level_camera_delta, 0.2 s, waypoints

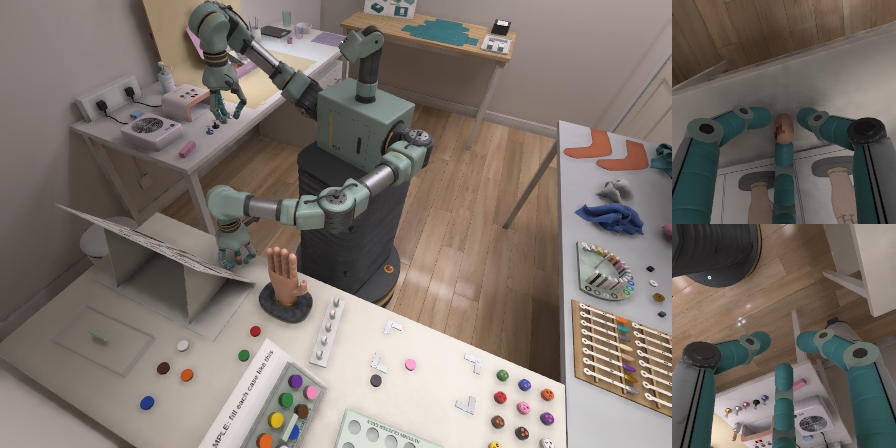R -293 522 909, 1 100 0, -99 1 -15, 28, tips 0 -22 147, 19 11 147, -19 11 146. L -248 823 604, 0 100 0, 98 0 -18, 28, tips 0 22 147, 19 -11 146, -19 -11 147. Base. Camera 844, 4 73 68, 100 -6 0

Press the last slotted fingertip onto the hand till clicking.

R500500500500499501499i500500500m500500500 L500500500499499500499t500498500i499501500m502501500 B500500500
